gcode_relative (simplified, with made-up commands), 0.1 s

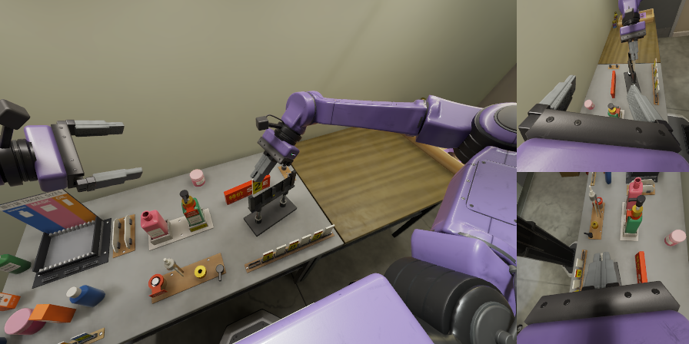R 445 -156 1126, -15 65 -75, 97 23 0, 4. L 485 106 1280, 33 -84 -44, -90 -14 -41, 94. Base. Camera 122 -29 1556, 60 -24 -76, -37 -93 0

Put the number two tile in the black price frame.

T1 G91 G1 X0.0 Y0.1 Z-2.5 A0.0 B0.0 C0.0 S0.3
